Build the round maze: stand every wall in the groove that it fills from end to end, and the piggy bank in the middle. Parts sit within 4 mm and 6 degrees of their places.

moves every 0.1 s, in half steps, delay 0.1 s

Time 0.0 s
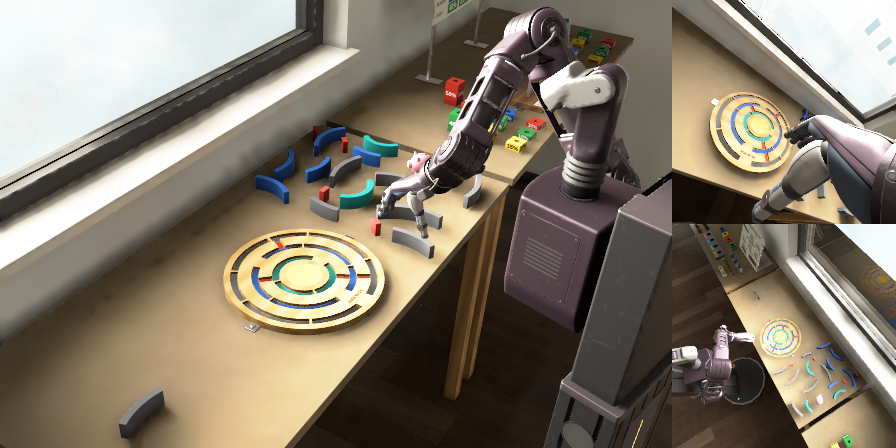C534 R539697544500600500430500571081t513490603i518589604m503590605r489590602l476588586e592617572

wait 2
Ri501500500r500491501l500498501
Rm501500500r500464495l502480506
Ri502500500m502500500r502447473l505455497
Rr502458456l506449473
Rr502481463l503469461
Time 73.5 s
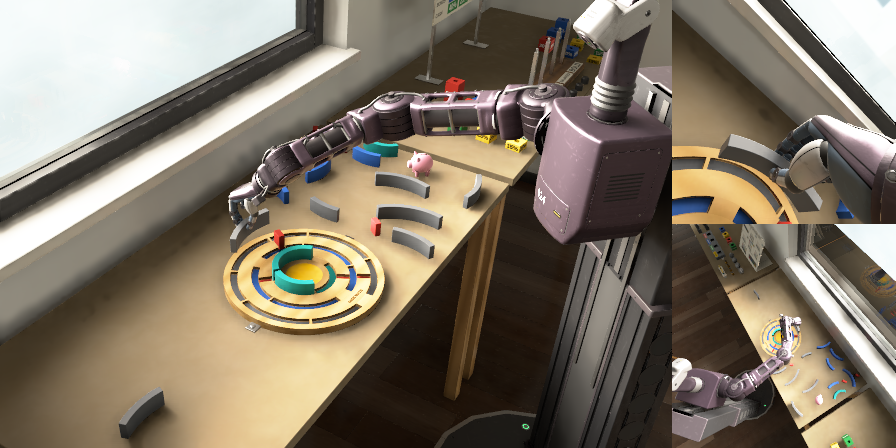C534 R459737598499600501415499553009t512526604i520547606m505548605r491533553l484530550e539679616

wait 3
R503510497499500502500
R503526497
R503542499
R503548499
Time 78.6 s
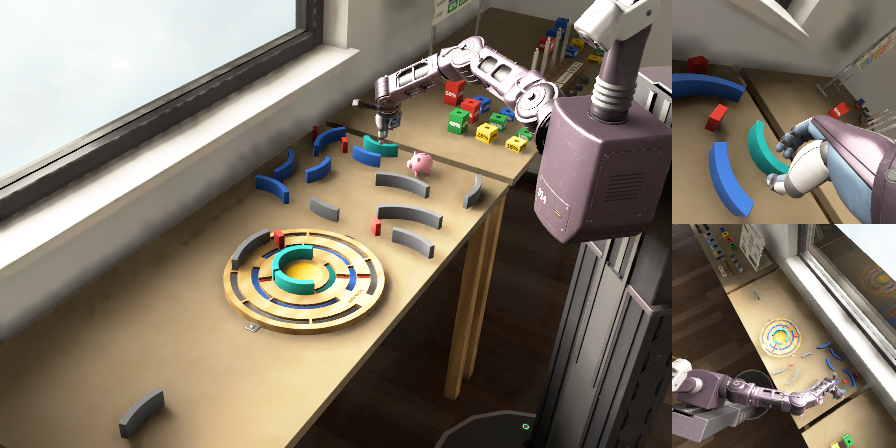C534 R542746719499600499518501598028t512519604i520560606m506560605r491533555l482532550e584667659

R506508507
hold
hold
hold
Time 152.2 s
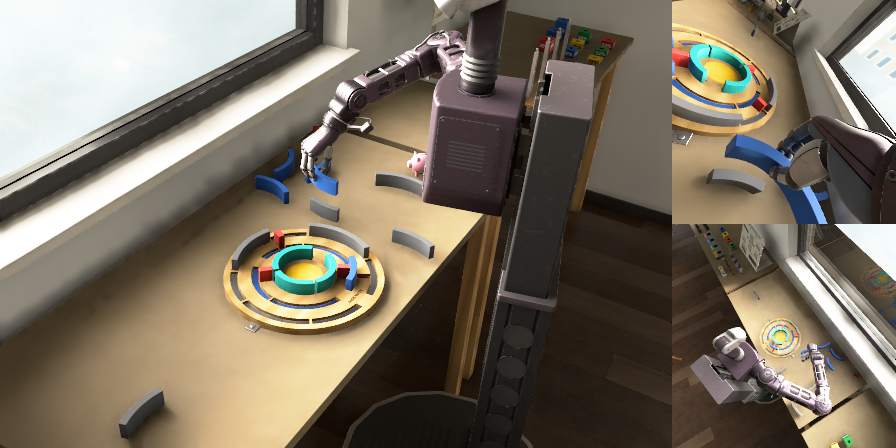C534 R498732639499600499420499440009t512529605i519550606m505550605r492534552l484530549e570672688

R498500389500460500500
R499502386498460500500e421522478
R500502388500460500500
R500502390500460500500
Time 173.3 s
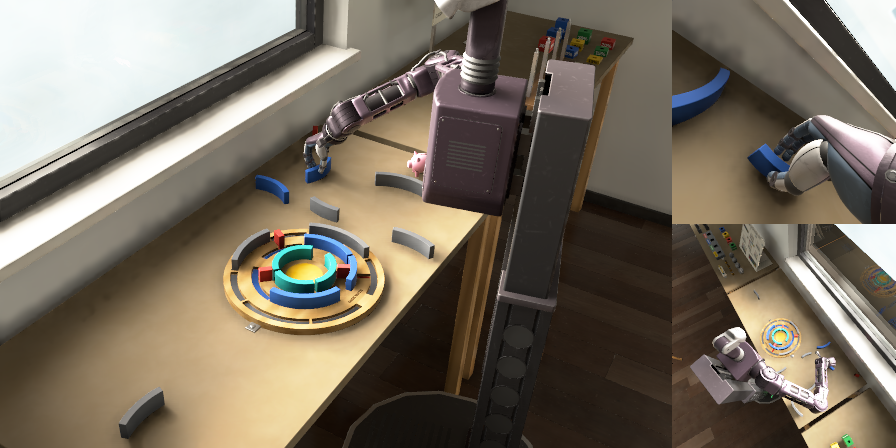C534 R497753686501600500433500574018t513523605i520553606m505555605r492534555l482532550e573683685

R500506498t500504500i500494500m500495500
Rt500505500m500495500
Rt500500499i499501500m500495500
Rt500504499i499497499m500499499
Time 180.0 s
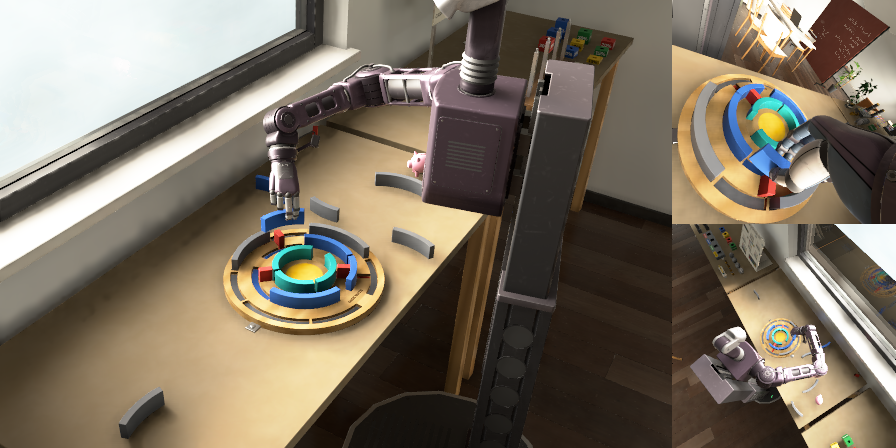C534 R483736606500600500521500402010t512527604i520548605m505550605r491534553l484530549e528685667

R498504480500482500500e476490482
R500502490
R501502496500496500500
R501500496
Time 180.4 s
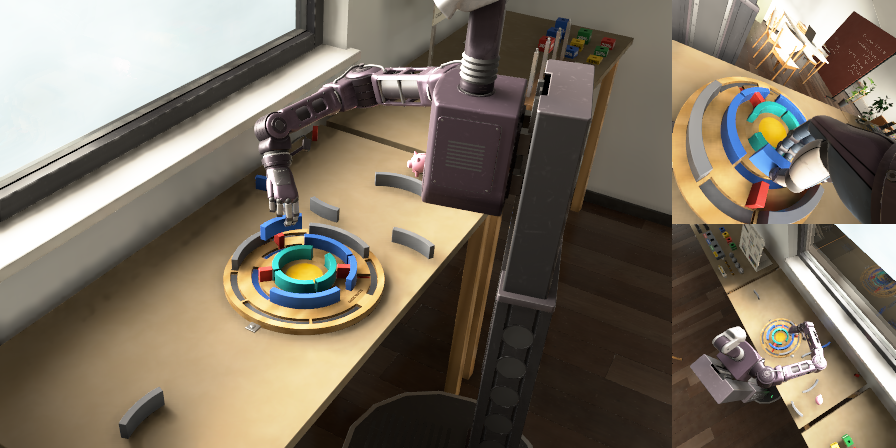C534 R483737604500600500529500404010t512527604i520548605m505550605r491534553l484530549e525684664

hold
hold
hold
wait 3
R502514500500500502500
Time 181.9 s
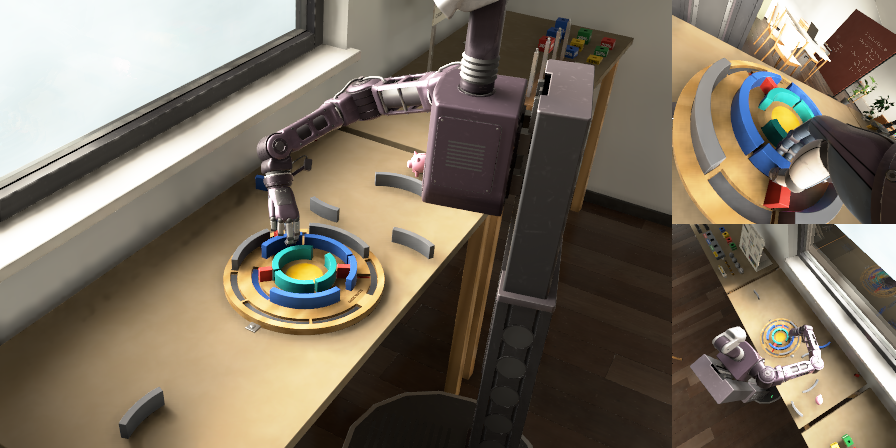C534 R483750604499600500529500404010t512527604i520548605m505550605r491534553l484530549e526691662

R502504498
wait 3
R502502498t501508498i499496499m500497499
Rt499500500i500499500m500499500
Rt500498500i500502500m500502500
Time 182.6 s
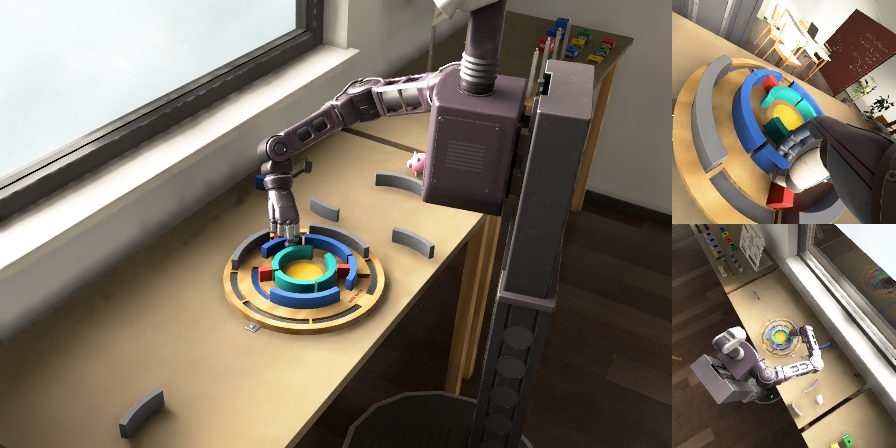C534 R483751604499600500529500404012t512525605i520549606m505550605r491534553l484530549e527692661

R500494498t500496500i500504500m500504500
R500472498t501492500i501511500m500509500r500500501l500501500
R502448500t501494500i500510500r500500502l499501500e497470515
R507456507500506500500t500497500l499501501
R512478518500512500500i499502500r500500502l500501500
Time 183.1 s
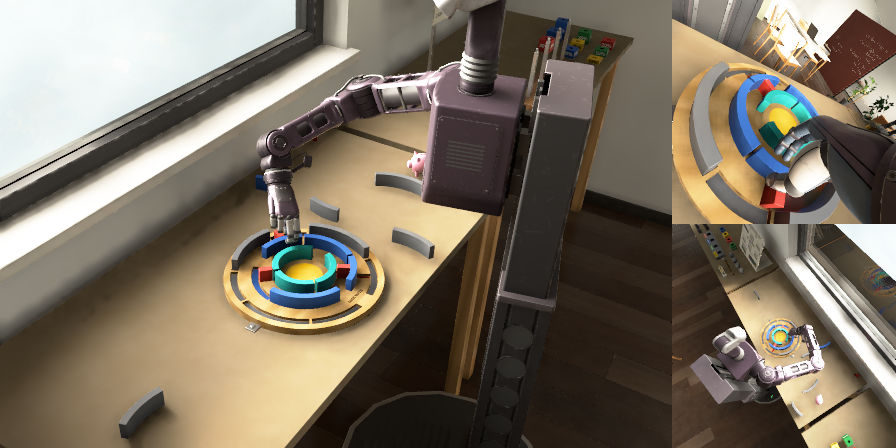C534 R483745604498600500528501404028t513519605i521559605m505558605r491534554l483531549e527687664

R518492531500522500500l500501500
R526492544500532500500l500501500
R530490551500536500500
R530492551500536498500
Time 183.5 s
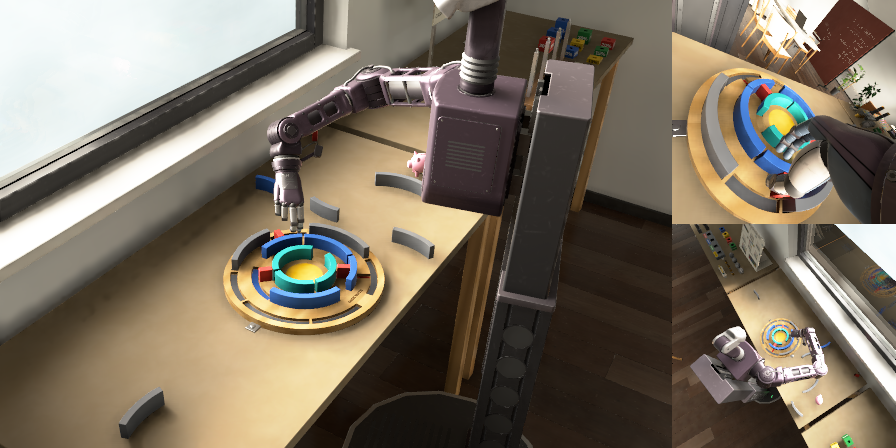C534 R487742612498600500510501401028t512519605i520560605m505559605r491534555l482532550e537685673

R530496551500538498500
R530498551500538500500
R530500551500536500500
R530502551500536498500e565478531
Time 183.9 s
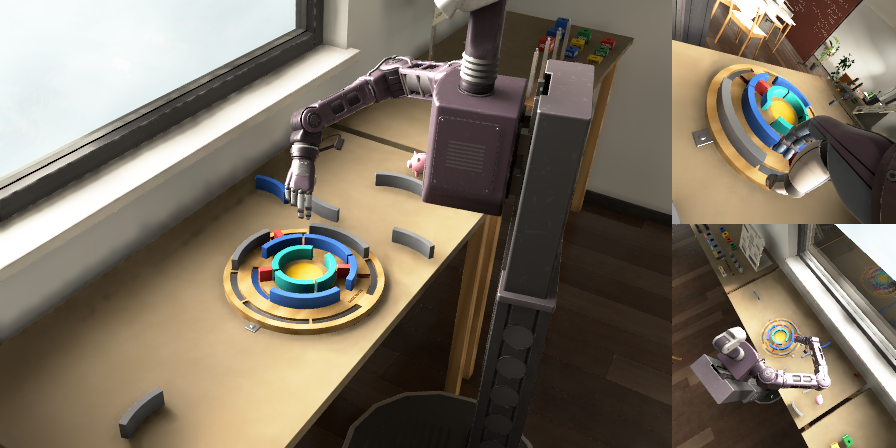C534 R494742623499600500484500401028t512519605i520560605m505559605r491534555l482532550e551683681

R530504551500538498500
R530506551502538500500
R530508551500536500500
R527512548500532500500
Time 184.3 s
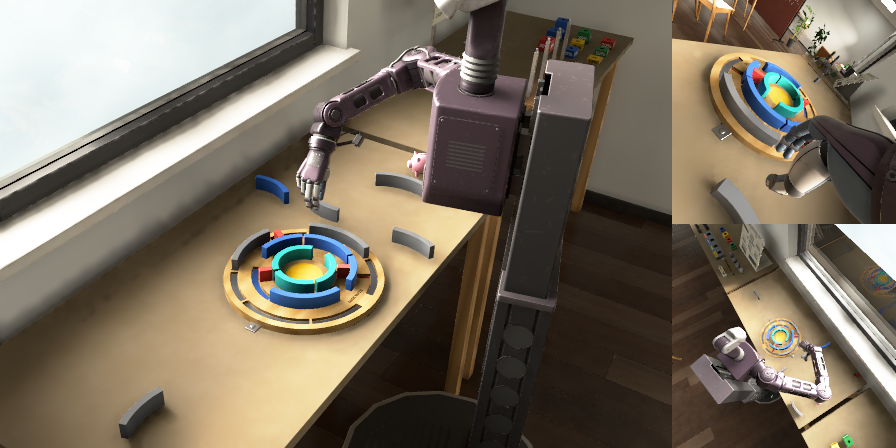C534 R500743634500600501458501409028t512519605i520560605m505559605r491534555l482532550e565679686

R521520537500526500500
R514524522500516500500
R506518511500508500500
R501510504
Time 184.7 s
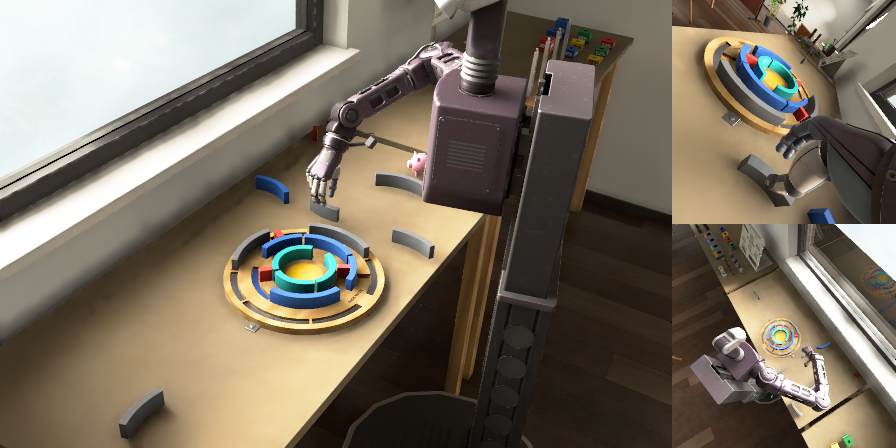C534 R504747641500600500443500417028t512519605i520560605m505559605r491534555l482532550e571678687

hold
hold
hold
R501518496502502498500t500506500i500494500m500495500
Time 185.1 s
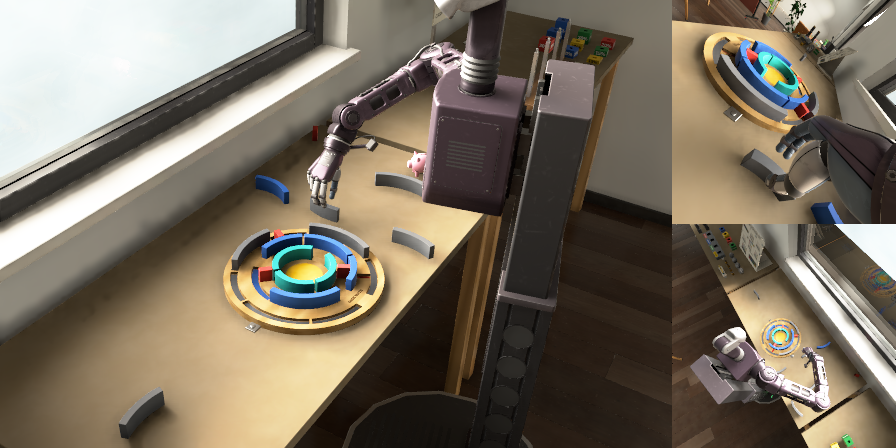C534 R504748642500600500443500418028t512519605i520560605m505559605r491534555l482532550e571678687

R501534496502504498500
R502532498t500505500i500494500m500495500
R500516498t500505500i500494500m500495500
R500508498t500505500i500494500m500495500
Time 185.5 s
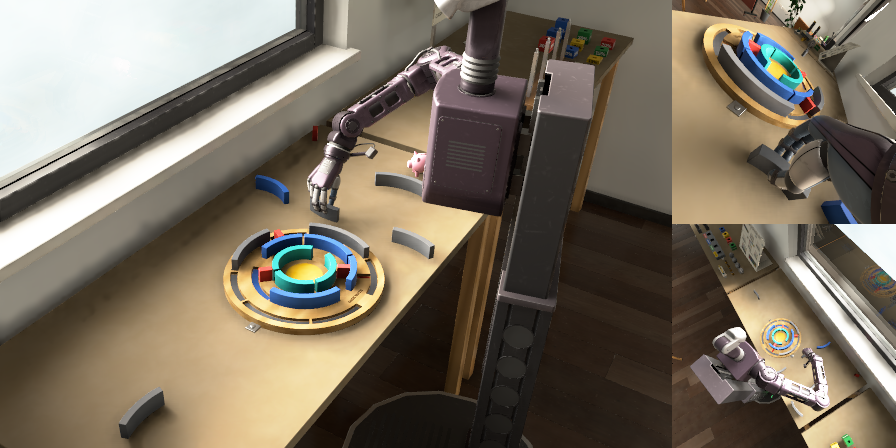C534 R504753641501600500442501419015t513525605i520553606m505553605r491534555l482532550e569681686

Rt500505500i500494500m500495500
Rt500500499i500499500m500495500
Rt501505498i499497498m500499499
Rt501512497i499494498m500497498r500500498l500501499
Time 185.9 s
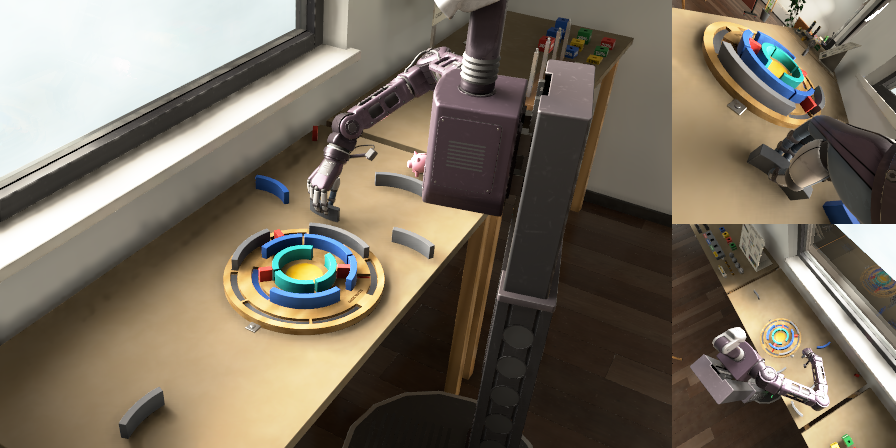C534 R504754641501600501442501419011t513526605i520549606m505549606r491534555l482532550e569681686

Rt502517494i499492497m500495497l501500498
Rr500500497l501500498
Rt502515495i498492497m499494497l502498499
Rr500500499
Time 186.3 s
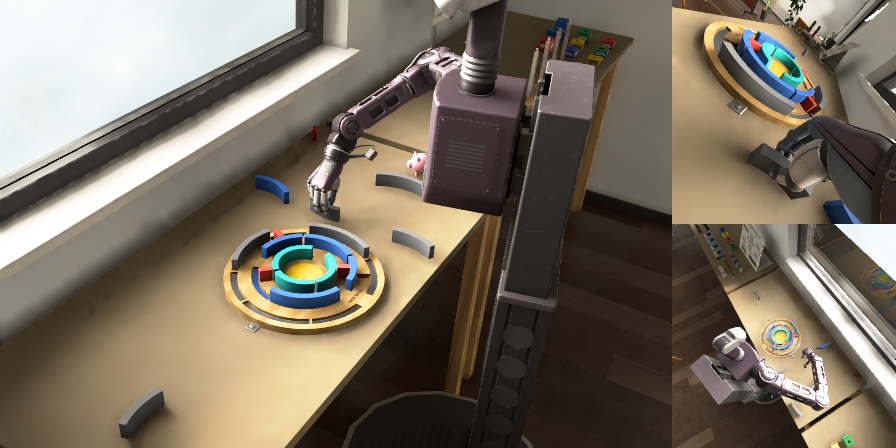C534 R504754641501600501442501419009t513528604i521549606m506550605r492534553l483532548e569681686

hold
Rl501499501
hold
Rl501499501
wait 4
R502498498498500502500
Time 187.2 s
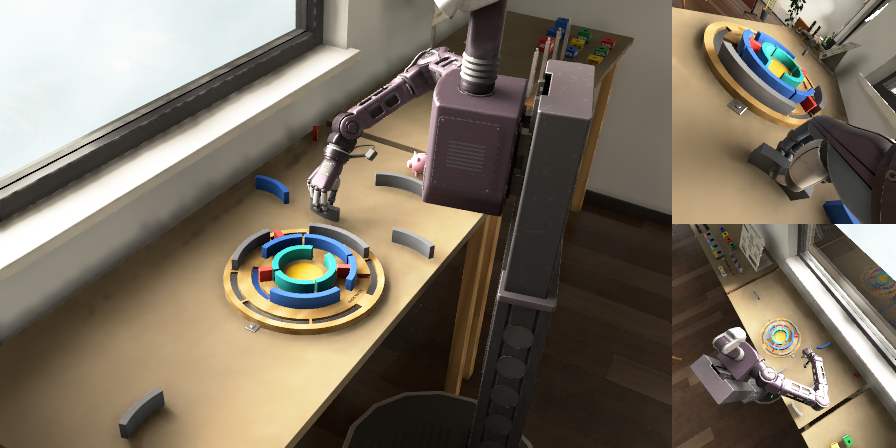C534 R504754641501600501442501419009t513528604i520549606m505550605r492534553l484530549e569681686

R502494498498498502500
R500488500
R500478498
R500462498
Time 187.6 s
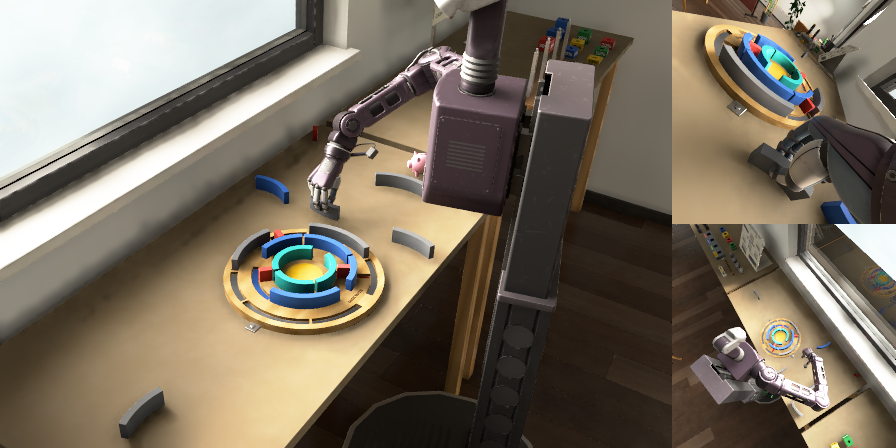C534 R504751641500600500443500418009t513528604i520549606m505550605r492534553l484530549e570680686

R500448498
R500460498
hold
hold
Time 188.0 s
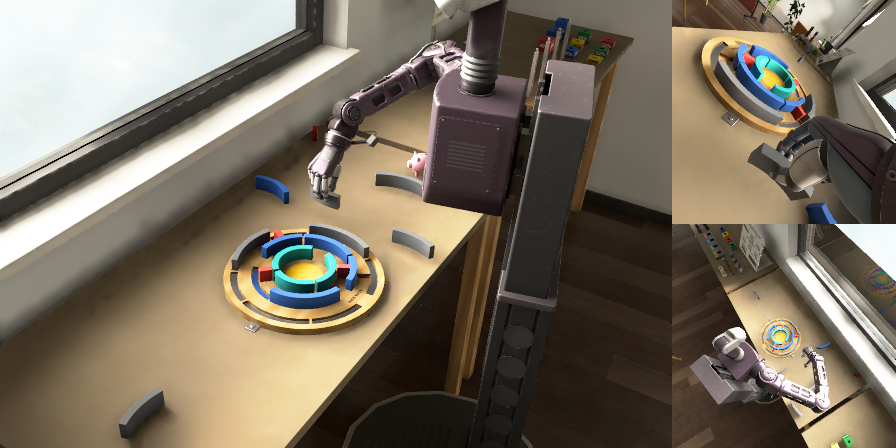C534 R504744641500600500443500418009t513528604i520549606m505550605r492534553l484530549e572677687

hold
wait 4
R499470504500506500500
R498444509500514500500
R499452516500524500500
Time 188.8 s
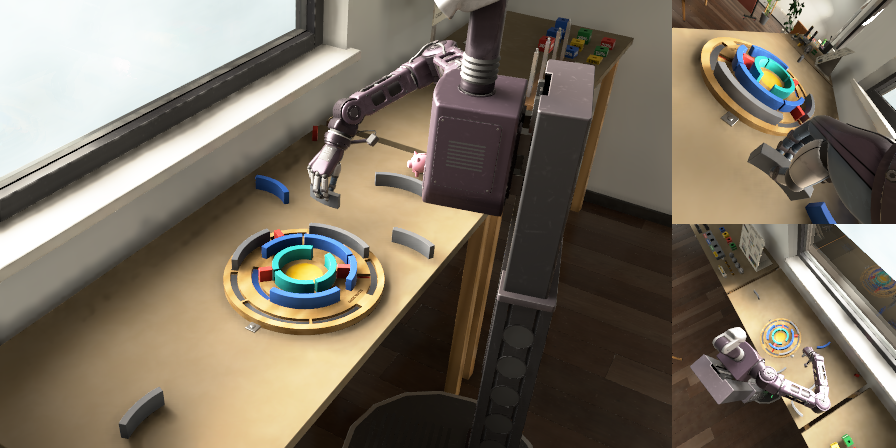C534 R504740642500600500440500420009t513528604i520549606m505550605r492534553l484530549e574674687

R500478522500532500500
R497490527500538500500
R497492527500538500500
R499492529500538500500
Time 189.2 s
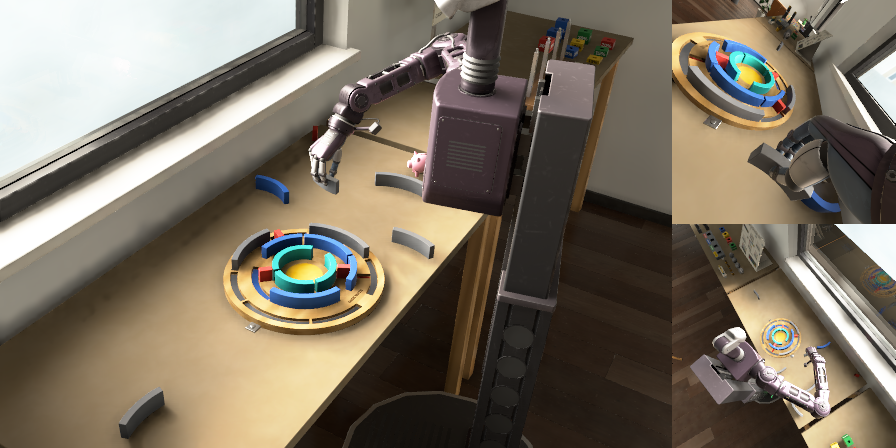C534 R503736647500600500423500436009t513528604i520549606m505550605r492534553l484530549e579671688

R499492529500538500500
R499494529500538500500
R499494529500538500500
R500494531500538500500
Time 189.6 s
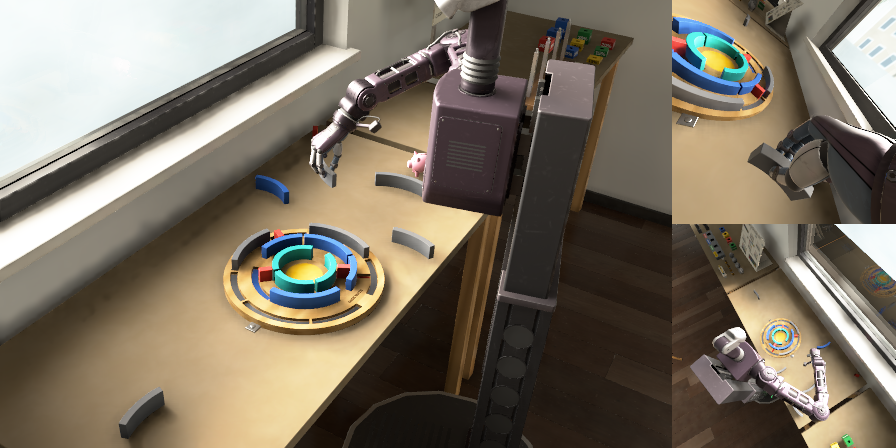C534 R503734654500600499409500459009t513528604i520549606m505550605r492534553l484530549e583669688

R502494530500538500500
R503494530500538500500
R503494530500538500500
R504494532500538502500
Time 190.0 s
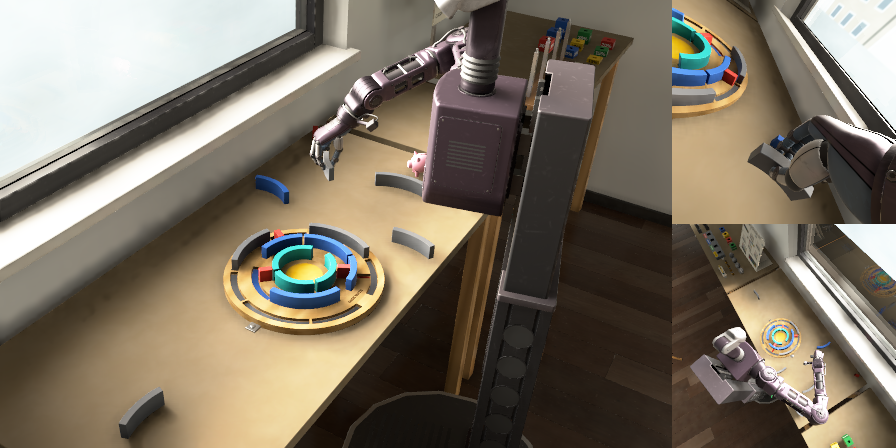C534 R504733661500600499401499486009t513528604i520549606m505550605r492534553l484530549e586668688

R504496532502538500500
R506498531502538500500
R506496531500538500500
R508496533500538500500
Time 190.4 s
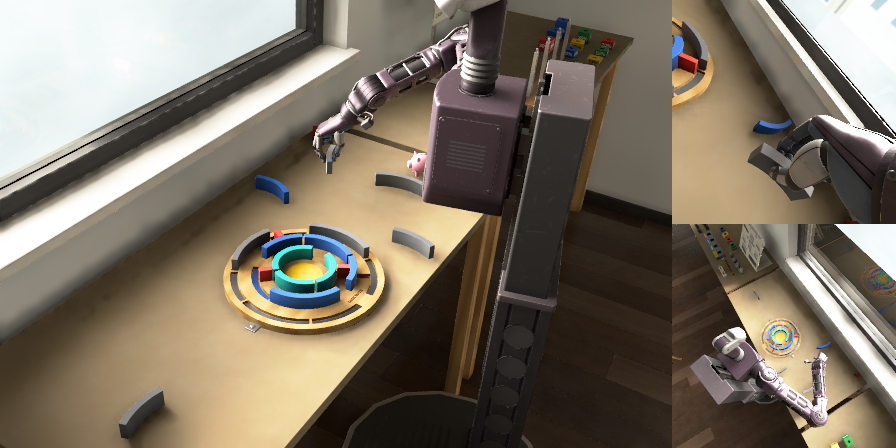C534 R505732668499600500401499513009t513528604i520549606m505550605r492534553l484530549e588667688

R510498533500538500500
R510498533500538500500
R512498532500538500500
R514500532500538500500
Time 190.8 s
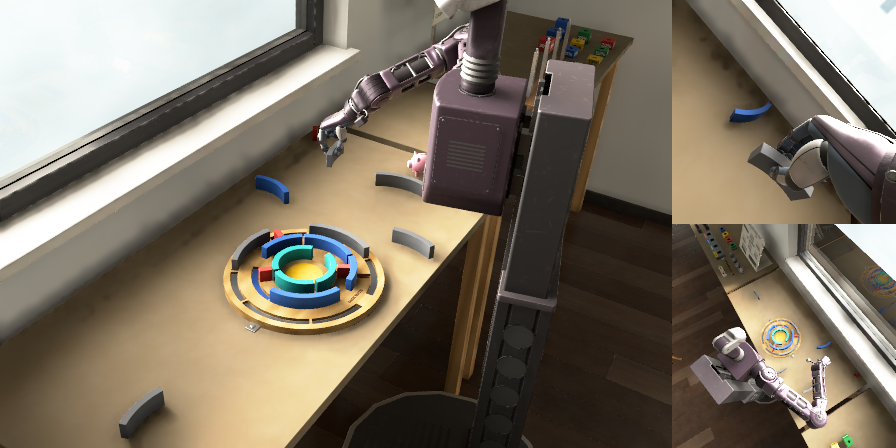C534 R507732675499600500408499540009t513528604i520549606m505550605r492534553l484530549e590666688

R516500534502538500500
R518500533502538500500
R522500532500538500500
R524502532500538500500
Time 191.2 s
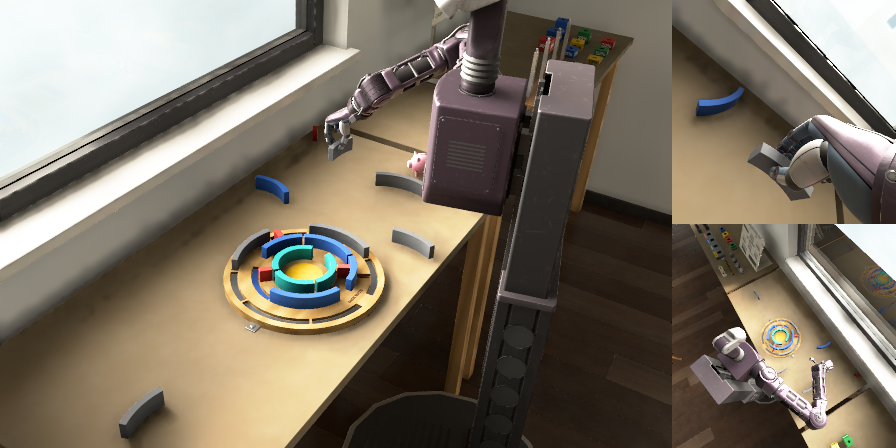C534 R511732683499600500423499564009t513528604i520549606m505550605r492534553l484530549e591665687

R526502532500538500500
R528502531502538500500
R532502531502538500500
R538502530500538500500
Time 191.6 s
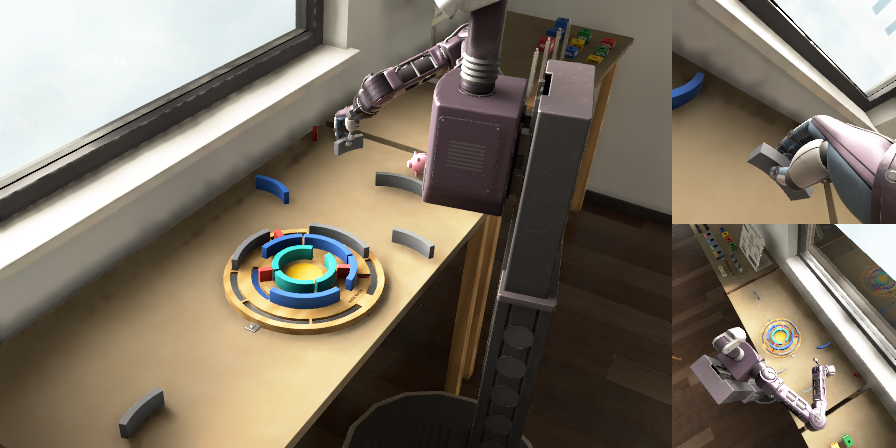C534 R517733690498600501443499582009t513528604i520549606m505550605r492534553l484530549e592664687

R542504529500538500500
R546504528500538500500
R550504527502538500500
R557504524502538500500
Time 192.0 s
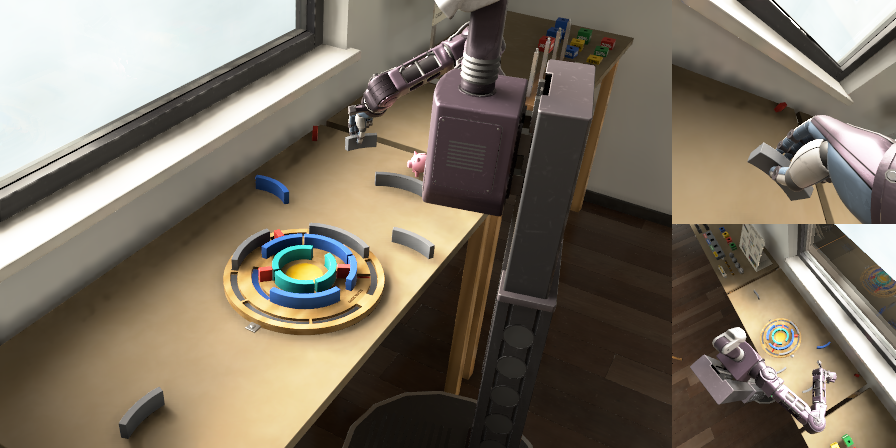C534 R526734696498600501468499595009t513528604i520549606m505550605r492534553l484530549e595662687

R563506521500538500500
R571504519500538500500e531482492
R579504518500538500500e537480489
R586504513500536500500
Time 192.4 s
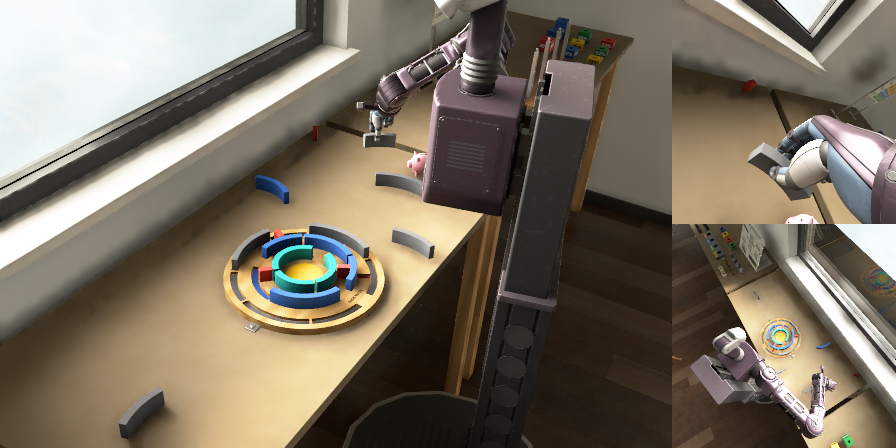C534 R540735701498600501495498600009t513528604i520549606m505550605r492534553l484530549e602658685

R589504510500536498500
R572504505500528498500
R549502501500518498500
R524502500
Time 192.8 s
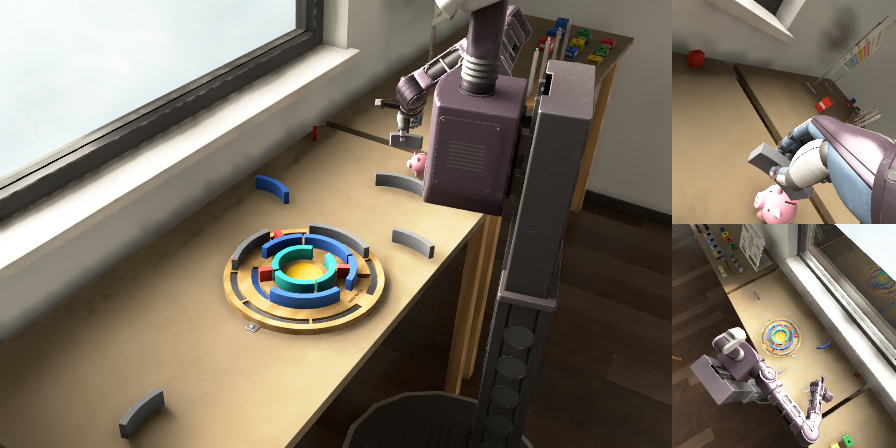C534 R556736703499600502517499598009t513528604i520549606m505550605r492534553l484530549e608652682

hold
hold
hold
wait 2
R496498499
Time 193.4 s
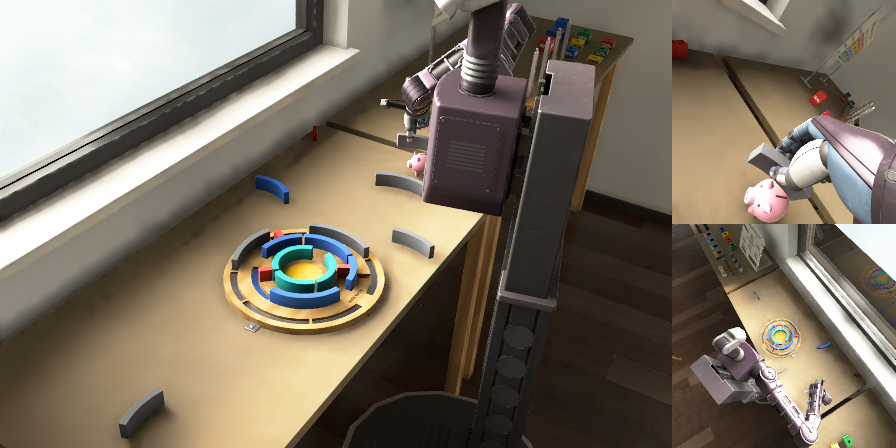C534 R558736703499600501519499598009t513528604i520549606m505550605r492534553l484530549e608652682

hold
hold
hold
B500503504
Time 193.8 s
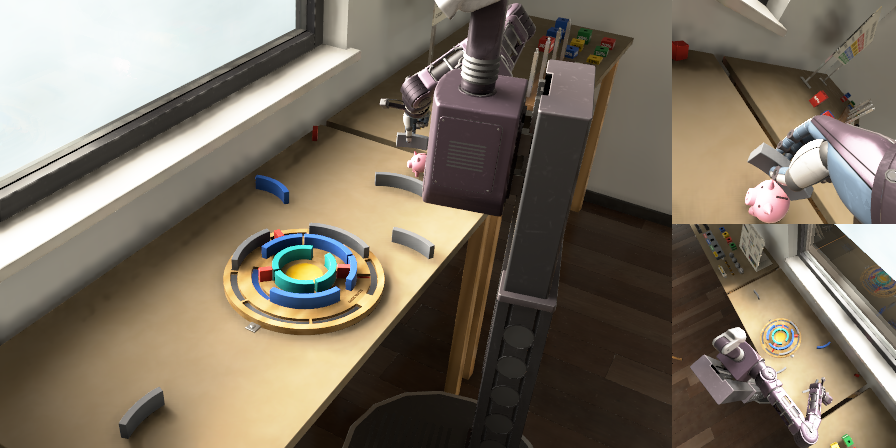C534 R558736703499600501519499598009t513528604i520549606m505550605r492534553l484530549e608652682

B502511514
B504522528
B506533541
B507543553
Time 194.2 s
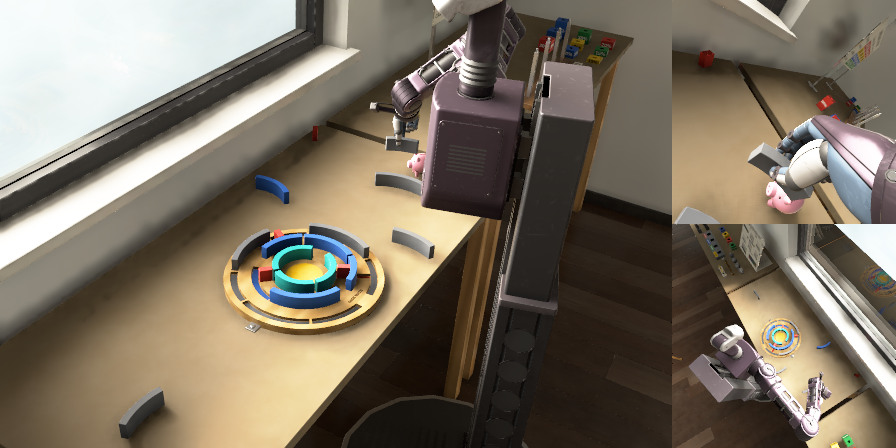C534 R544736693499600501511499599009t513528604i520549606m505550605r492534553l484530549e595652675

B507551562
B507556569
B508557571
B508557571
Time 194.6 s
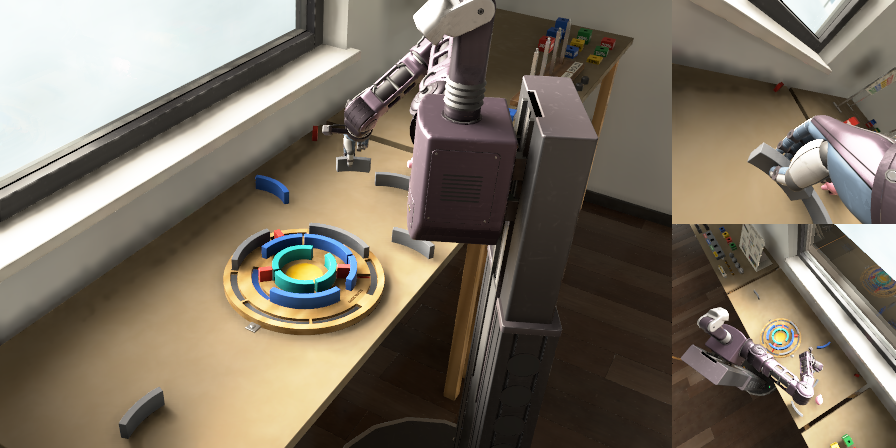C534 R509736660499600501491499600009t513528604i520549606m505550605r492534553l484530549e564652654

B507554568
B507547559
B506541551
B505532540
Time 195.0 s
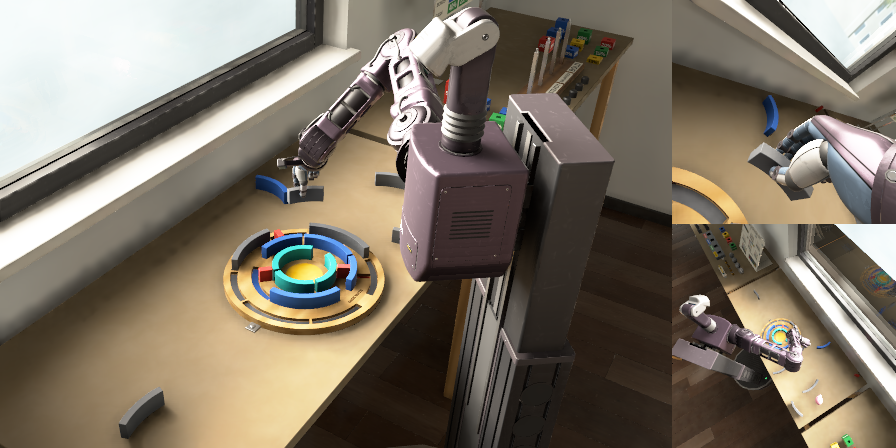C534 R485736625499600501473499596009t513528604i520549606m505550605r492534553l484530549e539652629

B503520526
B502509511
hold
R501500503499500502500
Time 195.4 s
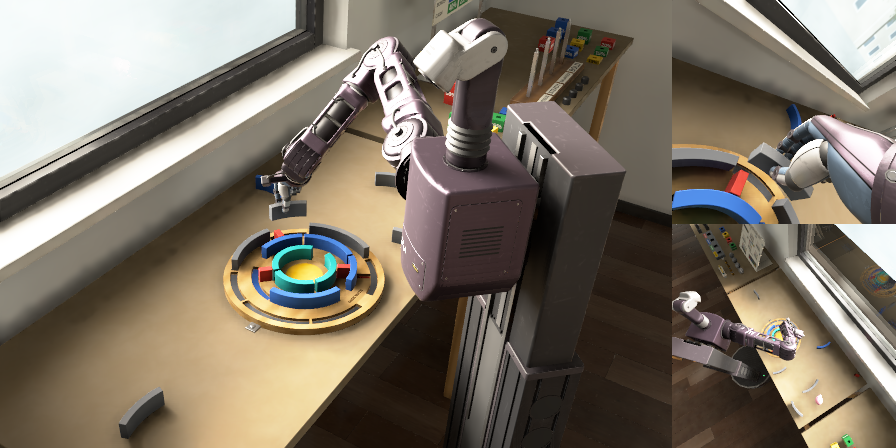C534 R480736615499600501468499595009t513528604i520549606m505550605r492534553l484530549e534652622

hold
hold
hold
hold
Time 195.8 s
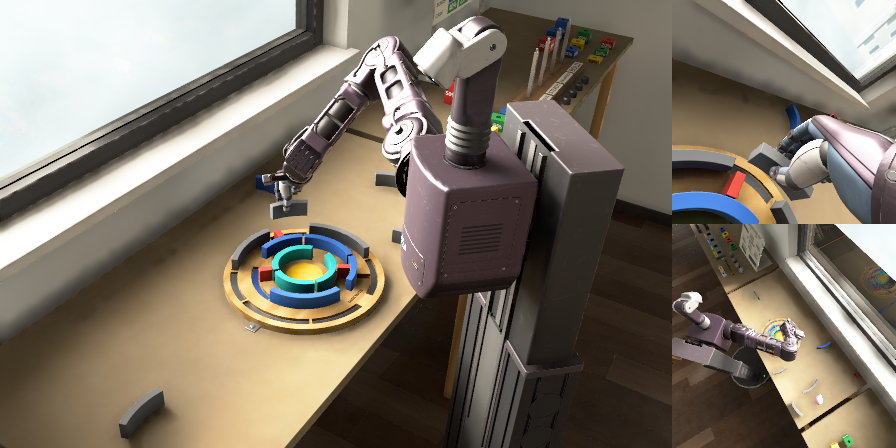C534 R480736616498600501468498595009t513528604i520549606m505550605r492534553l484530549e534652622

hold
R498510495500498500500
R496520492
R496516492
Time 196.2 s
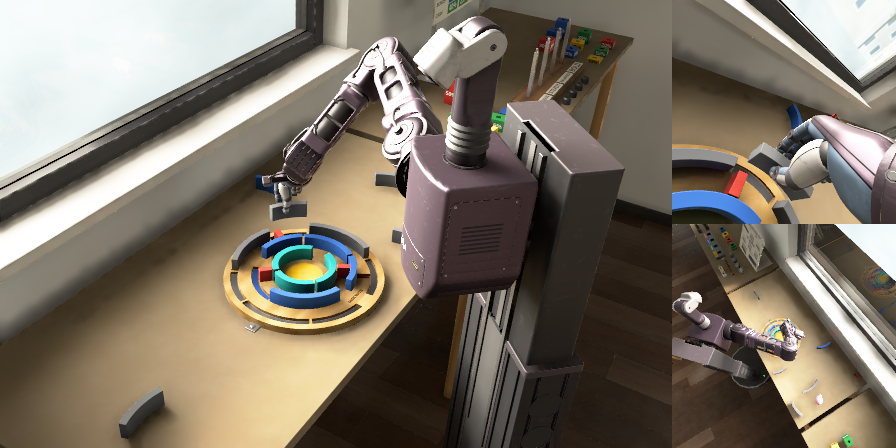C534 R479738615498600501467499594009t513528604i520549606m505550605r492534553l484530549e533653622

R497508497
hold
R501500498
hold
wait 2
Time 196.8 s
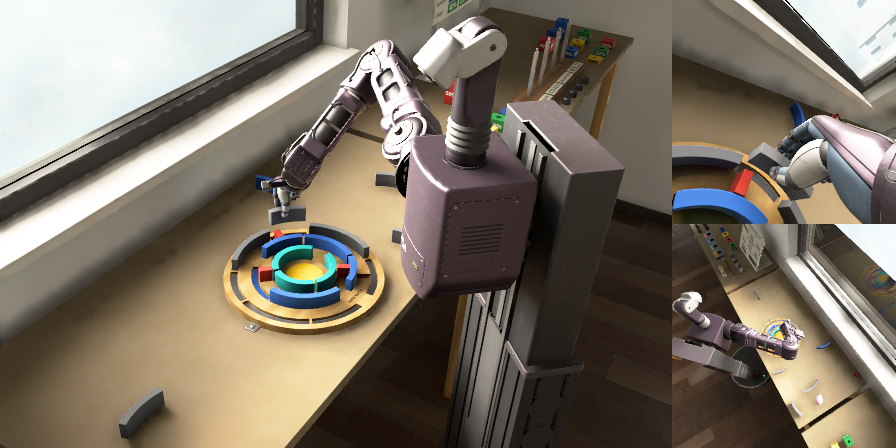C534 R479739615498600501467499594009t513528604i520549606m505550605r492534553l484530549e532654622

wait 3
R501506498500498500500
R502516501
R502534501
R501546498
R501542498
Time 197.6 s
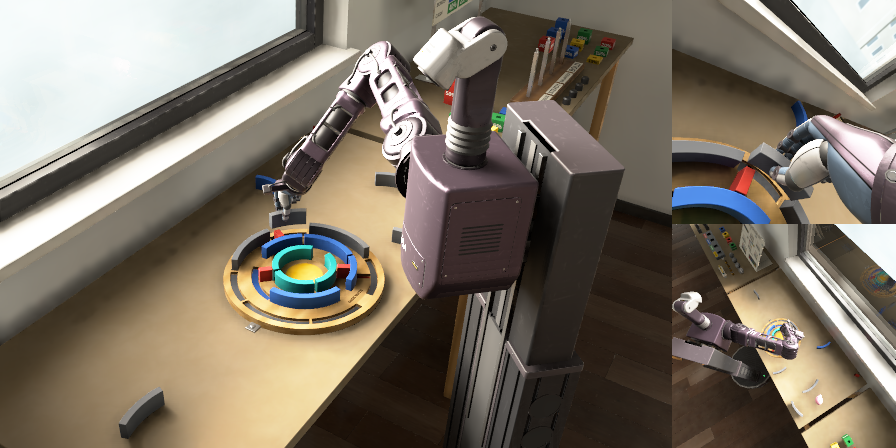C534 R479744615498600501466499594009t513528604i520549606m505550605r492534553l484530549e529657622

R501526498
R501518498
R501516498
R499510497
